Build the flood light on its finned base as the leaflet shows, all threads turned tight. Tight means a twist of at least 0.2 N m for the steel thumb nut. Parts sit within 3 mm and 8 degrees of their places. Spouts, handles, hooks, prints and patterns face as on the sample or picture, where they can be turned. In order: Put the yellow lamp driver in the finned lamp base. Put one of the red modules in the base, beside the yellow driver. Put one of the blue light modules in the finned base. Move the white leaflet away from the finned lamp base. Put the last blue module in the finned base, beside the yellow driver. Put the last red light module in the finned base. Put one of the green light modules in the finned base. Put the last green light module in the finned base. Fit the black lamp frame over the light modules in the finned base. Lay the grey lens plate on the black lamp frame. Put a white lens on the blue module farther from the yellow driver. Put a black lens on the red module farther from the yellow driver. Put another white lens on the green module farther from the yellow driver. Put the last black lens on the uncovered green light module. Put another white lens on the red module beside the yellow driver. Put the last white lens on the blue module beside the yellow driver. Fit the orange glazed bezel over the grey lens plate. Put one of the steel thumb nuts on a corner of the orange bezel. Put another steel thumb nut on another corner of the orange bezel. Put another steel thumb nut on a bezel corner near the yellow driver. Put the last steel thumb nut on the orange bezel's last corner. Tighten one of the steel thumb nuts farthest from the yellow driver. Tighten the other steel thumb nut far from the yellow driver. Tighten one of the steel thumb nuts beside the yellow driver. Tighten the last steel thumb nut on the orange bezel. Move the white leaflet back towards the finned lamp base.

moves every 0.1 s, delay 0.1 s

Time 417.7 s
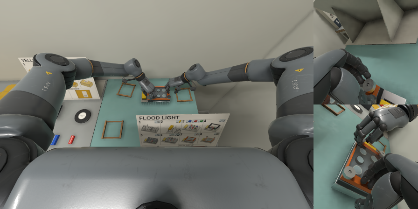C562 R526652357497600500401497515032t517523623i526570625m506571624r487540567e593549304 L484653346503600497416504554033t516478623i526429625m506429625r487460566e420559310 E500562

L499501500500451499500
L501501500500452499500
R503511499i501506501 L501501501500468499500
L500501501500487499500
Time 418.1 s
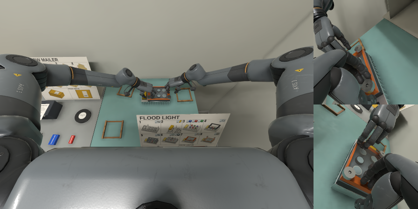C562 R526652357498600500401498516031t517523623i526570625m506571624r487540567e594549304 L484653345504600500401504488033t516478623i526429625m506429625r487460566e404554303 E500562

R502512500
hold
Li500501500m500502500
Ri501506501 Lt500497500i500504500m500505500
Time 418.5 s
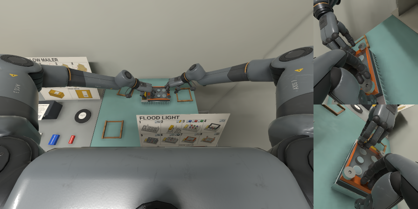C562 R526652357498600500401498515031t517523623i526570625m506571624r487540567e593549304 L484653345505600500402505482033t516478623i526429625m506429625r487460566e402553302 E500562

L501500501i500504500m500505500
Lt500496500i500504500m500506500
Lt500497500i500505500m500506500
Ri501506501 Lt500497500m500506500
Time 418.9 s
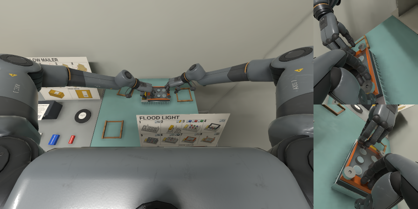C562 R526652357498600500401498515032t517523623i526570624m506571624r487540567e593549304 L484652345505600501402505482025t517475623i525433625m506435625r487460566e402553302 E500562

Lt500497500i500502500m500501499
Lt500496500i500499500m500500499
Lt500498500i500502500m500503499
Lt501487497i499509498m500510497r500500499
L500501502500501500500t503476492i499515495m500515494r500500497
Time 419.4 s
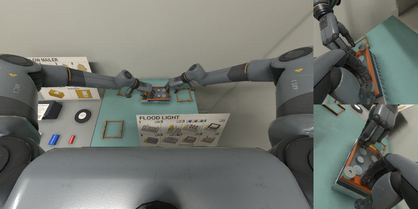C562 R526652357498600500401498515032t517523623i526571624m506571624r487540567e593549304 L484652345505600500402505482021t517472623i525434625m506436625r487460566e402553302 E500562

L500502502500507500500t504471488i499517494m500517492
Rm500499500 L499502502500514500500r500500497
L499501502499518500500t504471488i499517494m500516493r500500497
L500501501499519500500t503472489i498519494
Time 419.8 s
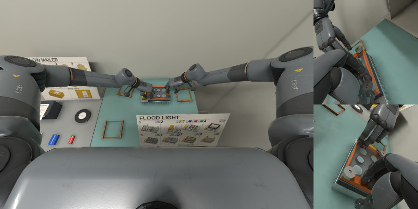C562 R526652357498600500401498515032t517523623i526571624m506571624r487540567e593549304 L484652345505600500400505496016t517470623i525435625m506439624r487459563e403554302 E500562

L500501501500519501500r500500497
Ri501506502 L500501501500519501500
Rm500500501 L499502501499519500500t501472489i498520493r500499497
L499502501499519500500
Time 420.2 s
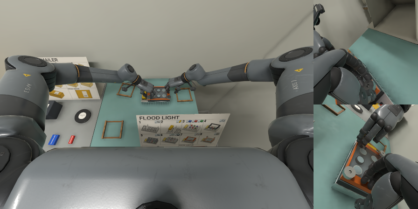C562 R526652357498600500401498515031t517523623i526571624m506570624r487540567e593549304 L484652346505600499403505524015t520470623i525435625m506442624r487459560e407556305 E500562

L499501500500515501500
Rm500501500 L499501500500511501500t497472488m500512494r500499498
L499501500499508500500
L499501500499507500500
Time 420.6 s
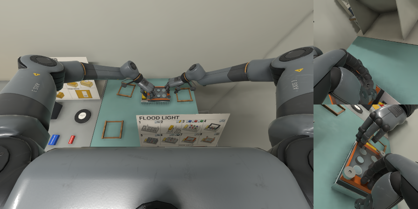C562 R526652357498600500401498515031t517523623i526571625m506570625r487540567e593549304 L484652346504600498410505542014t522469623i525435625m506442624r487458557e412558307 E500562

L499502500500507500500
L499502500500507501500t495472488i498521492r500499500
L500501501500498500500
hold
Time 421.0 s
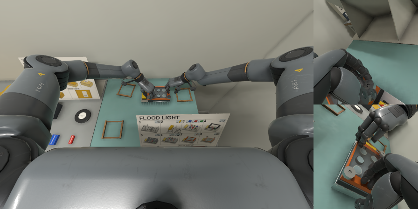C562 R526652357498600500401498515032t517523623i526571625m506571625r487540567e593549304 L484652346504600497413505549015t521469623i525435625m506442624r486457556e415559308 E500562

hold
hold
Lt496472489m500512495
L500501502499503500500
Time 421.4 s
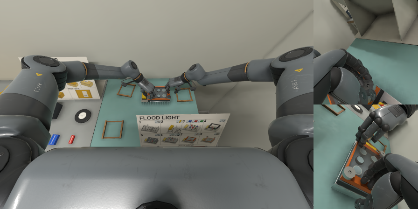C562 R526652357498600500401498515031t517523623i526570625m506571625r487540567e593549304 L484652346505600498411505545015t519470623i525435625m506442624r486457556e414559308 E500562

Ri501507502 L500501502499509500500
L500501503500515500500
L500501503500516501500
L500501502500514501500t501471488i498523491m500512494
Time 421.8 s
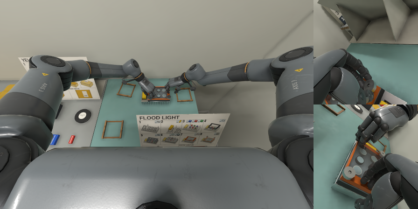C562 R526652357498600500401498515032t517523623i526570625m506571625r487540567e593549304 L485652346505600497419506558011t511467622i525435625m506444624r486457556e417559309 E500562

Lt507474490i498525491m500511495
R502511499
Lt512481493i498520493m500508496
Ri500505500 Li498520493m500511494
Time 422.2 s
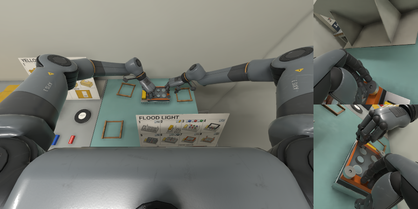C562 R526652357498600501401497515033t517523623i526572626m506571625r487540567e593549304 L485652346504600497424505565000t508456618i525438625m506448623r486457556e420560311 E500562

L499502502500500500500t511482493m500512494
Li498521493m500514493
Ri500504501 Lt511480491i498521492
Ri500504501 Li498521492m500515492
